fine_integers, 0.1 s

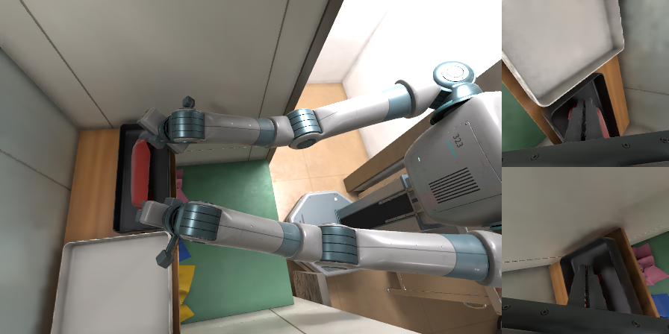R 950 -243 1167, 56 -37 -74, -62 41 -67, 3. L 949 -2 1169, 61 -28 -74, 72 -18 67, 3. Base. Camera 761 171 1850, -16 -38 -91, -98 14 12
94965,-24311,116742,-12579,23337,-8983,284,94901,-151,116863,19681,14606,4580,307,0,0,0

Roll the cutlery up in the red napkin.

95836,-24310,116279,-12555,23318,-8991,387,95803,-66,116383,19676,14591,4622,444,-9,12,-1
